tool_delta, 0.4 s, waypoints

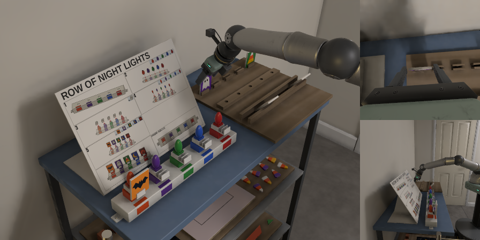R 91 766 1255, -37 85 36, 69 0 72, 70. Base. Camera 1703, 0 61 80, 100 0 0

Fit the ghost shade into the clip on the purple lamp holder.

R500500500500500500480 B500500500
